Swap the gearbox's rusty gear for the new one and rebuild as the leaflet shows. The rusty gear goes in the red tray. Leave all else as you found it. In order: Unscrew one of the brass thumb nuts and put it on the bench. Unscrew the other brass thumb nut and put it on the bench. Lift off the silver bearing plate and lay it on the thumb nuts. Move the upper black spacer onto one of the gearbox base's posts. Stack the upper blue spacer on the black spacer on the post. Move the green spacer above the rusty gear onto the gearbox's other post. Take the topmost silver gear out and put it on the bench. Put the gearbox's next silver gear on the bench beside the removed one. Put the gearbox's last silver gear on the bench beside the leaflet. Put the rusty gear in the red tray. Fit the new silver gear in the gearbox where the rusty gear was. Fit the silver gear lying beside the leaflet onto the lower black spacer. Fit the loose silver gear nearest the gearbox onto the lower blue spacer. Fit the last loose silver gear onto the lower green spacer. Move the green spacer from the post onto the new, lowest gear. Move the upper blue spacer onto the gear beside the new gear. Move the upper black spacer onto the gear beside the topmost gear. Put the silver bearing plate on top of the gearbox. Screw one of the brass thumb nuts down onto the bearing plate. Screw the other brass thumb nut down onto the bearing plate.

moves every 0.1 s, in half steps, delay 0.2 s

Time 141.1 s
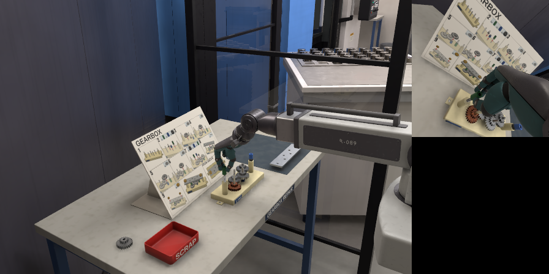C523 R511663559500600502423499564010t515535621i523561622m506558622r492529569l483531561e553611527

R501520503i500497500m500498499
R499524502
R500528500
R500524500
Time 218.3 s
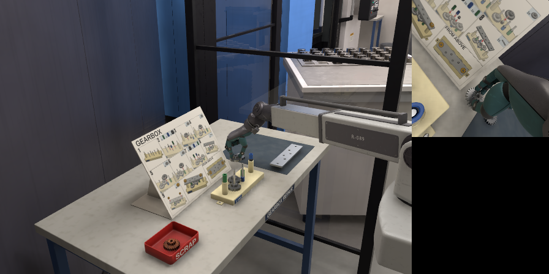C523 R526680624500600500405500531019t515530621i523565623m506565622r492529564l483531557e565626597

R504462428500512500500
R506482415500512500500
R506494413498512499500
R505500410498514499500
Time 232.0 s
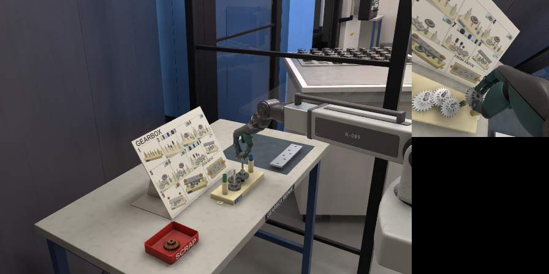C523 R530665590500600501432499573019t515530622i524564623m506564622r492529564l483531556e566612553

hold
hold
R502504501497494501500
R503508502495490501500
R502512504495492501500
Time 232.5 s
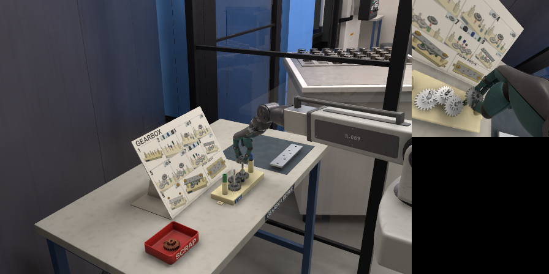C523 R530667590500600500432500573019t515530622i524564623m506564622r492529564l483531556e566614552

R501512503497496501500
R501512503
R501514503
R499520502
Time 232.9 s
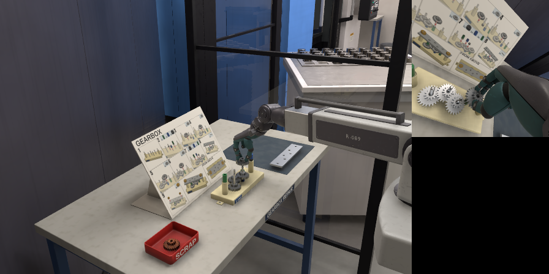C523 R530669590499600497428501569019t515530622i524564623m506564622r492529564l483531556e567616555

R500526500
R500528500
R499524502
R500514500
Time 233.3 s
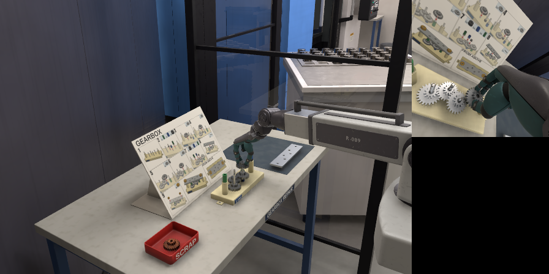C523 R530673590499600497428501569019t515530622i524564623m506564622r492529564l483531556e567620555

R500504500
hold
Rt502512496
Rt502509497i499495499m500495498
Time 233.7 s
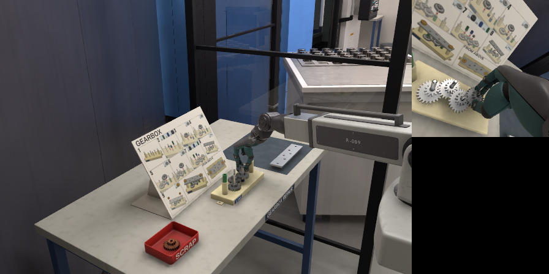C523 R530677590499600497428501569019t515530622i524564623m506565622r492529564l483531556e567622555

Rt500503499i500498499m500498499r500500499
Rt499500500i500501500m500501500r500501500
Rt500499500r499500500
Rt500499500i500501500m500501500r500500499
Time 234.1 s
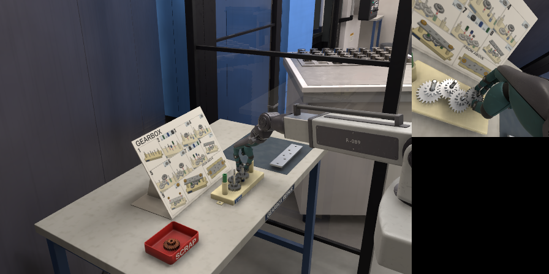C523 R530677590499600497428501569021t515530622i524565623m506565622r493529564l483531556e567622555

Rt500499500i500501500m500501500r500500499
Rt500498500i500503500m500503500
Rt500498500
hold
Rr499500506l500500506
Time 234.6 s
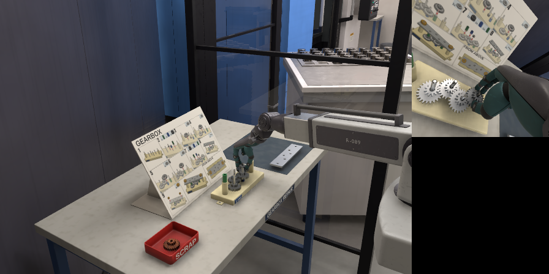C523 R530677590499600497428501569025t515527622i524568623m506568622r493529564l483531556e567622555

Rr499501506l500499508
Rl500500506
R499496502r500501503l500501508
R499480502r500501503
R500462500r500501503l500501506
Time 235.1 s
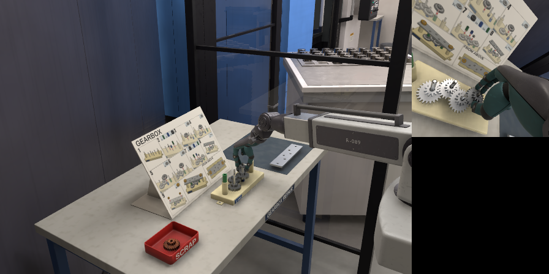C523 R530677590499600497428501569028t515526622i524569623m506569622r492530571l483530563e567622555

R498442499r499501503
R496428495500498500500r499501503
R484434476500496500500l500501502
R469450454501496498500
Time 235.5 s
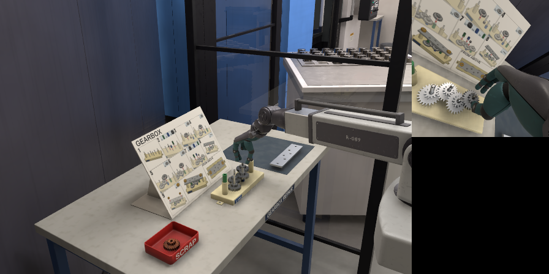C523 R530669590499600497428501569028t515526622i524569623m506569622r492531575l482531568e567616555

R457474432501494498500
R451490422502492501500
R449500418502492501500
R449502418500492500500
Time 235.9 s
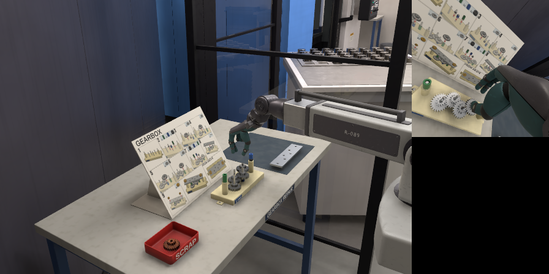C523 R525658581500600498426501567028t515526622i524569623m506569622r491532578l481532570e563607547

R451508422500494500500
R457518435500494500500
R474528461500496500500
R489534487
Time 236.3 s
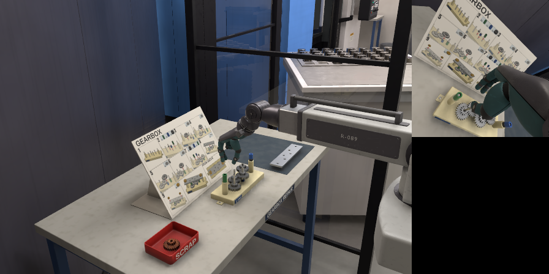C523 R514658563500600500422500563028t515526622i524569623m506569622r491532578l481532570e556607532

R498524499
hold
R501500503
hold
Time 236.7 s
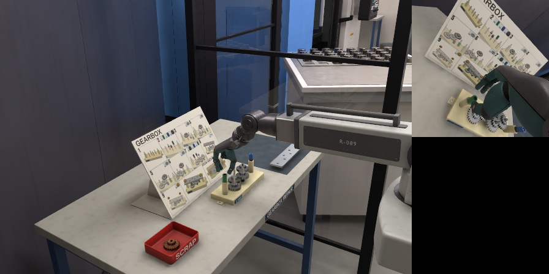C523 R511664558500600500421500562028t515526622i524569623m506569622r491532578l481532570e554612528

hold
hold
hold
R500500504
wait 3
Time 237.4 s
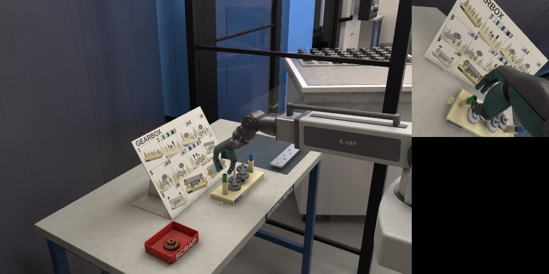C523 R511664558500600500421500562028t515526622i524569623m506569622r491532578l481532570e554612528

R501514503
R502528504
R502534504
R501530503
R499516502
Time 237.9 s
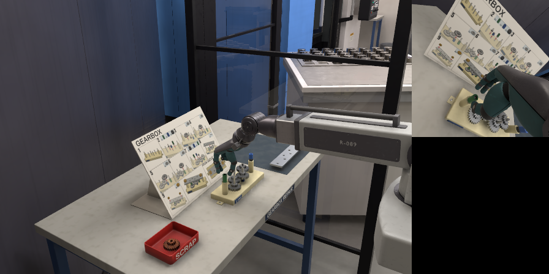C523 R511667559500600500421500562028t515526622i524569623m506569622r491532578l481532570e554614529

R499506502
hold
hold
Rt500504500i499496500m500498500
Rt500505500i499494500m500494500
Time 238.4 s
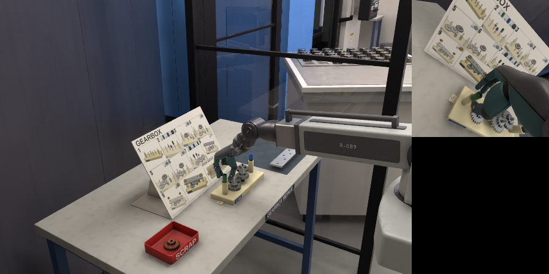C523 R511671559500600500421500562028t515526622i524569623m506569622r491532578l481532570e554618529

Rt500505500i500494500m500491501
Rt500505500i500494499m500496500
Rt500504500i500495499m500496500
Rt500504500m500497500
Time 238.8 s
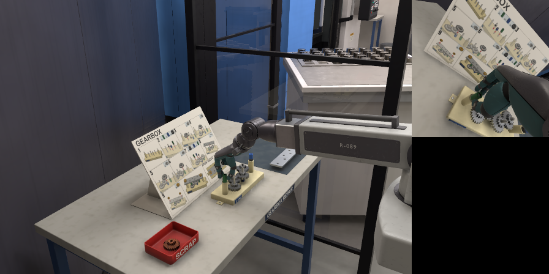C523 R511671559500600500421500562017t515531622i524563623m506562623r491532578l481532570e554617529

Rt500503498i499500500m500497499r500499499l501500500
Rr500499496l501500497
Rt500504499i500498500m500498499l502499496
Rr500499496
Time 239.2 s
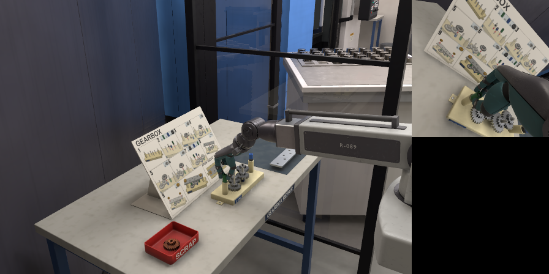C523 R511671559500600500421500562011t515534622i523561622m506559623r491532578l482532570e554617529

Rr500499496l501500497
Rm500498500r500499496l501500498
Rt501504499i499497500r500499496
Rm500497500
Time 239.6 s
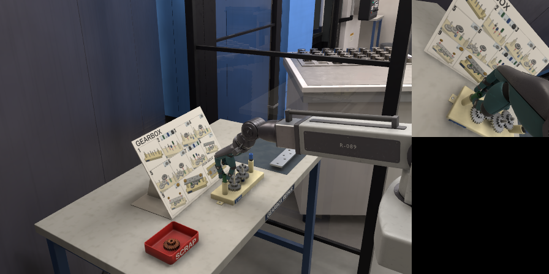C523 R511671559500600500421500562010t515534622i524560622m506559622r491530573l482531565e554617529

Rl501500500
hold
hold
R499482502
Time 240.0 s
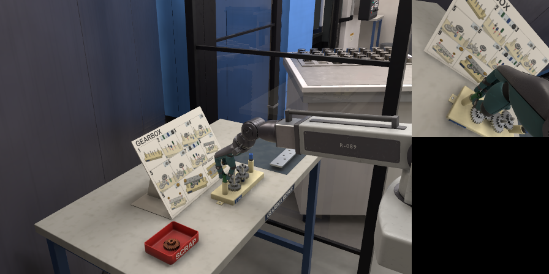C523 R511671559500600500421500562010t515534622i523560622m506558623r491530571l482531564e554617529

R502462504t500505498r500500498
R510450511
R520448521
R537472539m500498499r500500498l501500500
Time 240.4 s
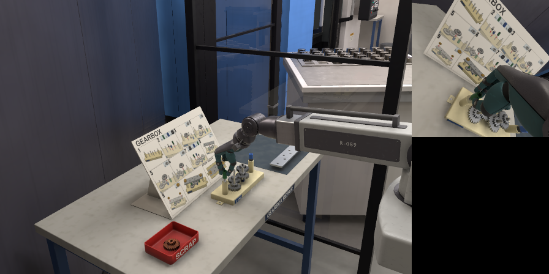C523 R511666559500600500421500562010t515534622i523560622m506558623r492530571l482531563e554614529

R548500552t501506498
R533524538r500500497l501500499
R512536514m500497498
R501528503r500500497
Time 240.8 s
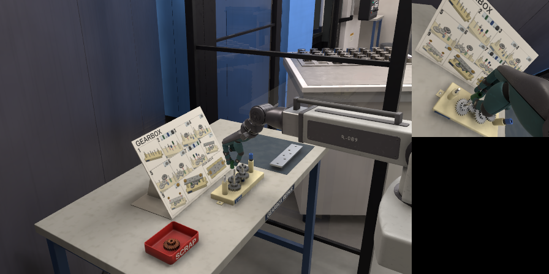C523 R519662567500600500421500562009t515534622i523560622m506558623r492530570l483531563e560609535

R499510502
hold
hold
R502506501502500501500
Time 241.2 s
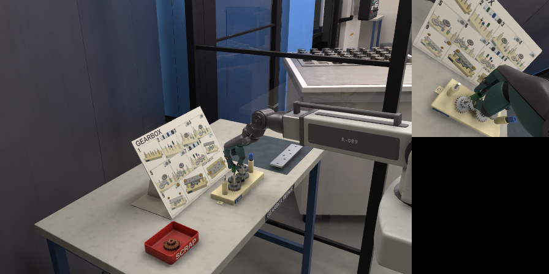C523 R520666568500600500421500562009t515534622i523560622m507557622r492530569l483531562e561613536

R503510502503500502500
R503514502
R502514501
R500518500
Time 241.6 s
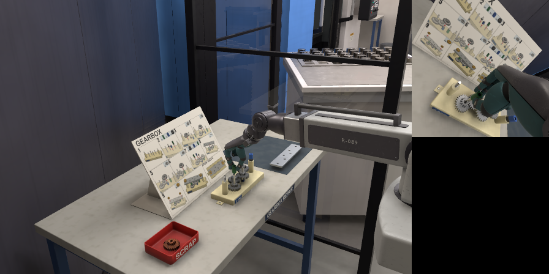C523 R521667568499600501421498562009t515534622i523560622m507557622r492530569l483531562e562615536

R499522502
R499528502
R499534502
R500534500
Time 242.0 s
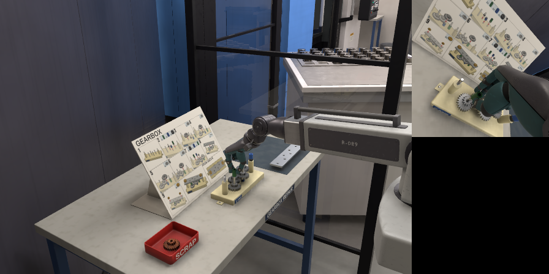C523 R521672568499600501421498562009t515534622i523560622m507557622r492530569l483531562e562618536

R502532501
R502518501
hold
hold
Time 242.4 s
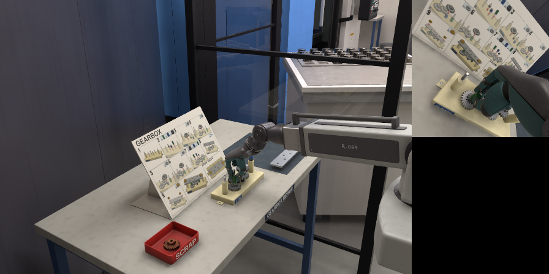C523 R521678568499600501421498562009t515535622i523560622m507558622r492530569l483531562e562623536

R499500502t500504499m499498499l501500500
Rt500501500i500499500m500499500r500500499l501500500
Rt500499500i500501500m500501500r500500501l500500501
Rr500500501l500500501
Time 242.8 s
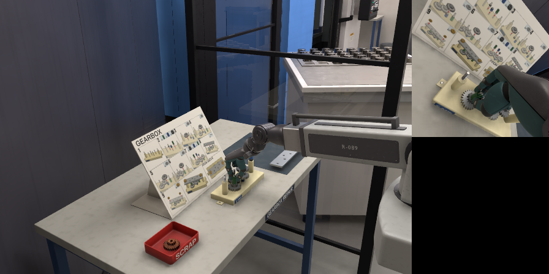C523 R521678568499600501421498562010t515535622i523560622m506558622r492530569l483530561e562624536

Rt500499500m500501500r499500500
Rt500499500i500501500m500501500r500500499
Rt500497500i500504500m500503500
Rt500493500i500508500m500509500r500500502l500501502
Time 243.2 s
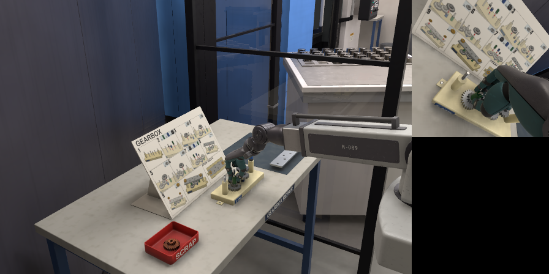C523 R521678568499600501421498562012t515533622i523561623m506559623r492530570l482530562e562624536

Rt500494500i500506500r500500504l500501505
Rm500506500r499501506l500501506
Rr499501506l500501506
Rr500501503
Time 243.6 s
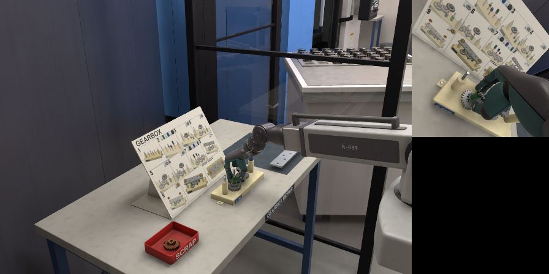C523 R521678568499600501421498562026t515527622i523568623m506567623r492530572l482531565e562624536

Rr500501502
Rl500501502
R500496500
R500480500
R499460502
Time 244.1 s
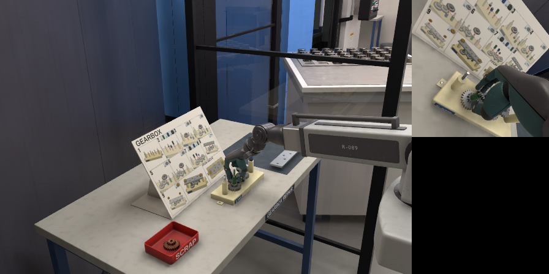C523 R521678568499600501421498562027t515526622i524569623m507569623r491531578l482532570e562624536

R499440502
R501428505
R511428521499504502500
R522440541499510502500
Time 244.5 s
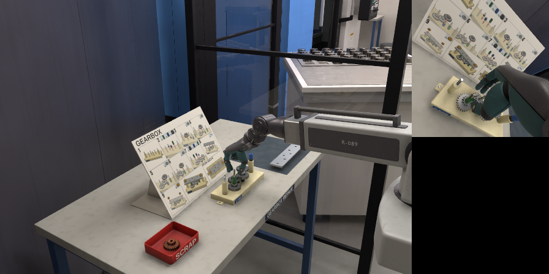C523 R521668568499600501421498562027t515526622i524569623m507569623r491531578l481532570e562617535

R535464565498518499500
R545488581499522497500
R550500588499524497500
R548502587498524499500
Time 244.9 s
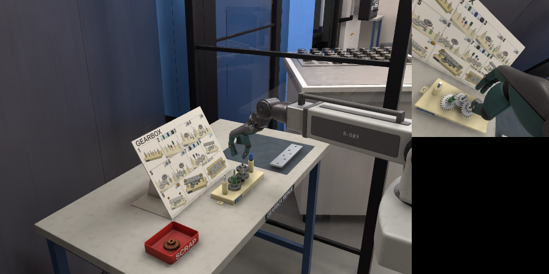C523 R527658578499600501427499569027t515526622i524569623m507569623r491531578l481532570e565607541

R546504583500522500500
R540512573501520498500
R524524545501512498500
R509534520
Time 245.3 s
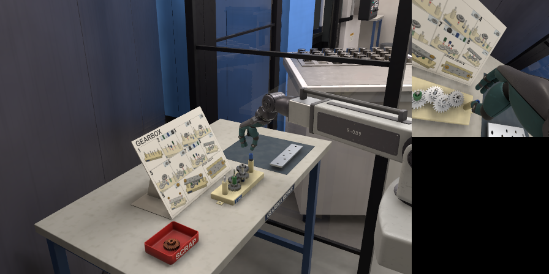C523 R537658596499600500440500580027t515526622i523569623m507569623r491531578l481532570e570607554

R501524503
hold
hold
hold
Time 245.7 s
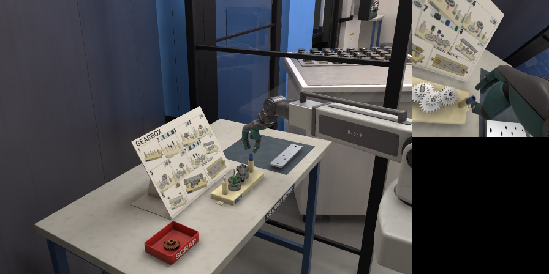C523 R539663600500600500442500582027t515526622i523569623m507569623r491531578l481532570e572611558

hold
hold
R497502501
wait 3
R502514501
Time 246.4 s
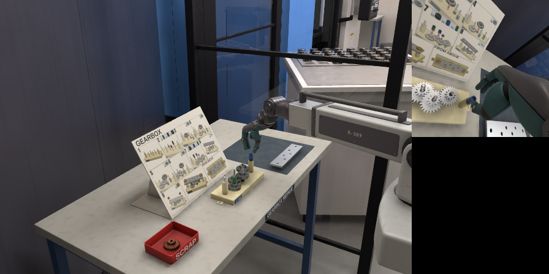C523 R539663600500600500442500582027t515526622i523569623m507569623r491531578l481532570e571612558

R502528504
R502534504
R501530503
R500518500
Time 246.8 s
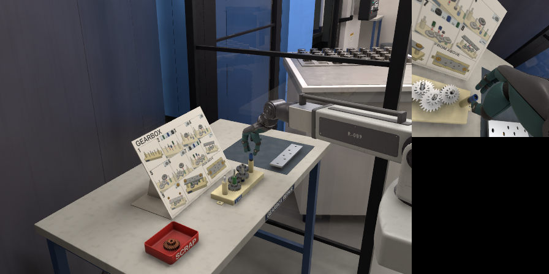C523 R539667600500600500442500582027t515526622i523569623m507569623r491531578l481532570e572614558

R500506500
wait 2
Rt500503500i500497500m500497500
Rt500507500i500494500m500493500
Rt500504500i500496500m500495500
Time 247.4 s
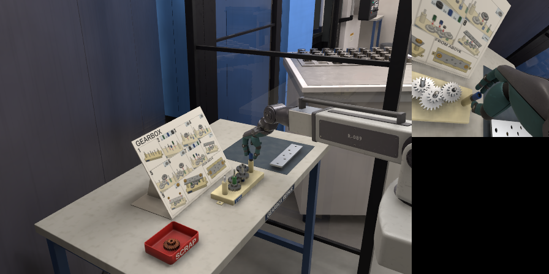C523 R540670600500600500442500582027t515526622i523569623m507569623r491531578l481532570e572617558

Rt500504500i500495499m500495500
Rt500504500i500495499m500496500
hold
Rt500503500i500499500
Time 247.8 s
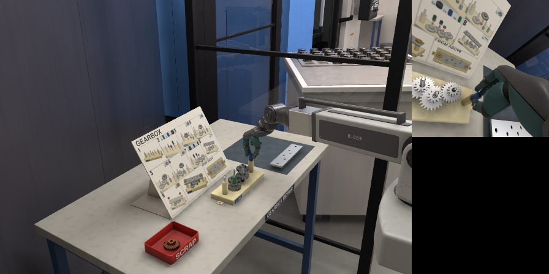C523 R540670600500600500442500582017t515531622i523563623m507563623r491531578l481532570e572617558

Rt500501500i500503501
Rt500505498i500501500m500498499r500499498l501500499
Rr500499496l502499496
Rm500497499
Ri500499500r500499496l501499496
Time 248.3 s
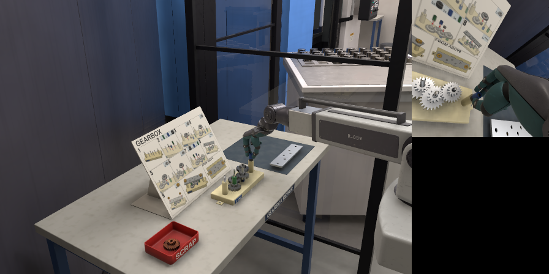C523 R540670600500600500442500582012t515534622i524562623m507560623r491531578l482532570e572617558

Rr500499496l501500497
Rr500499496
hold
Rr500500497
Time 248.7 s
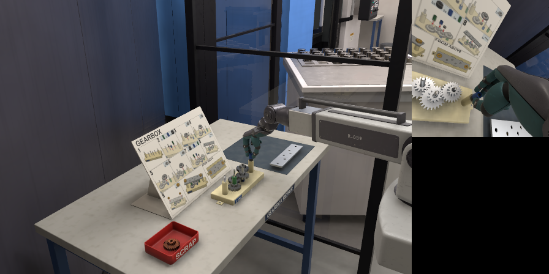C523 R540670600500600500442500582011t515535622i524561623m507559623r492530573l483531565e572617558

Rr500500498
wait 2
R497480501
R495462497
R479458476
R461466453
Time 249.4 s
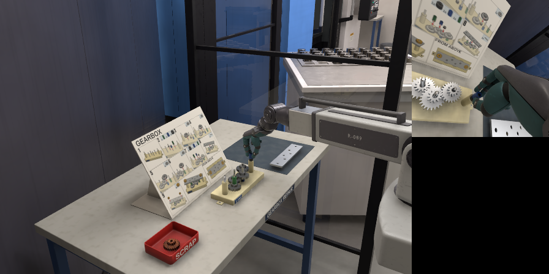C523 R540669600500600500442500582010t515535621i524561623m507559623r492530571l483531563e572616558

R446478435
R436494424r500500498
R435506421t501505499i499499500m499497499r500500497l501500500
R443516431l501500499
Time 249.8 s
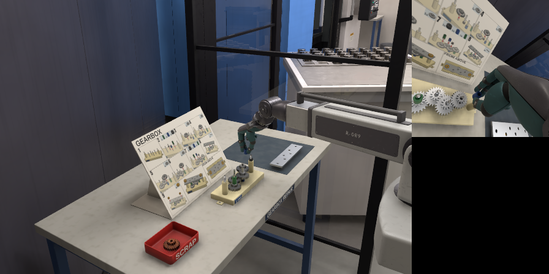C523 R532661591500600500442500582010t515535621i524561623m507559623r492530571l483531563e566610550

R465528458i500498500r500500497
R486538485t500504499m500496499
R497526498
R499510502
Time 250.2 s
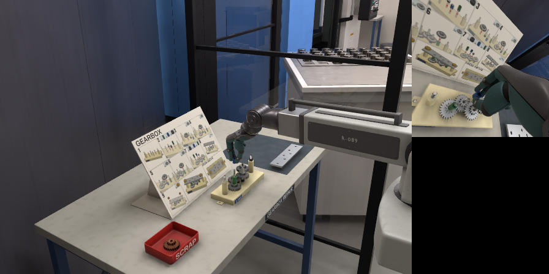C523 R521665577500600501443500582010t516536622i523562623m506559623r492530570l483531562e557613539

Rt499505498i499497499r499500498
hold
hold
hold
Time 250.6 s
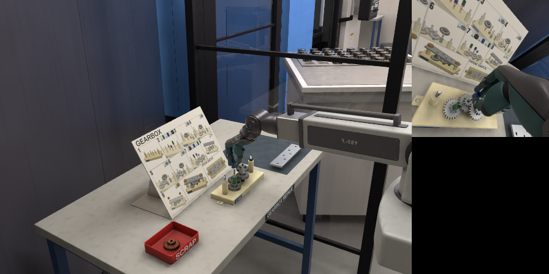C523 R521668577500600500442500582009t516535622i524561623m506558623r492530569l483531562e557615538

R501500503
hold
hold
hold
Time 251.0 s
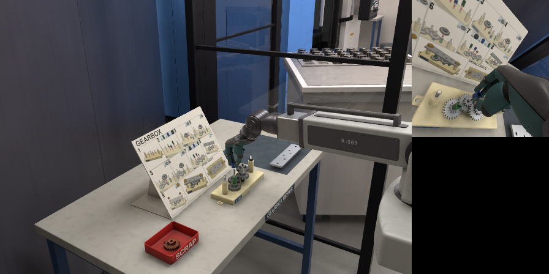C523 R521668577500600500442500582009t515535621i523561622m506558623r492530569l483531562e557615539

R502504501503500499500
R504510500505500499500
R503512499
R502512501503502499500
R501514503
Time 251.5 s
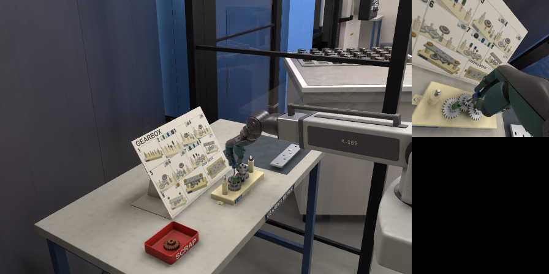C523 R521669577500600502442498582009t515535621i523561622m506558623r492530569l483531562e558616538

R499516502
R499520502
R500526500
R500528500
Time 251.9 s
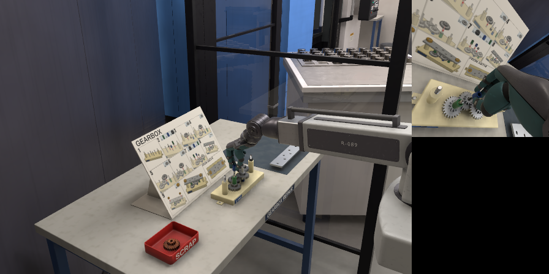C523 R522672577500600504443497582009t515535621i523561622m506558623r492530569l483531562e558619537

R500526500
R499516502
hold
hold
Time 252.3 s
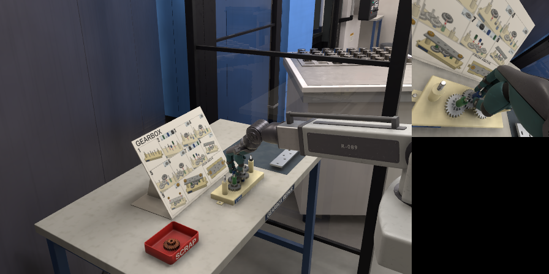C523 R522677577500600504443497582009t515536621i523561622m506558623r492530569l483531562e557623537

hold
Rt500502500i500499500m500498499r500500499l501500500
Rt500499500i500499500m500499500r500500501l500500501
Ri500501500m500501500r499500500l500500501
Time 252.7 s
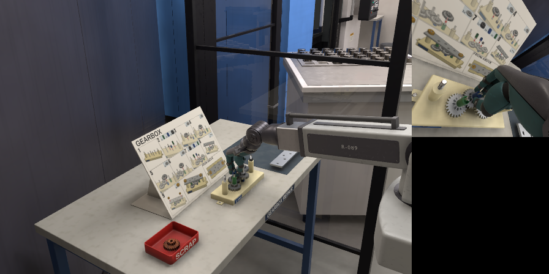C523 R522678577500600504443497582009t515536621i523561622m506558623r492530569l483531562e557624537

Rm500501500r500500499l500500501
Rt500499500i500502500m500502500r500500499l501500500
Ri500502500l501500500
Rt500495500i500505500m500506500r500501500
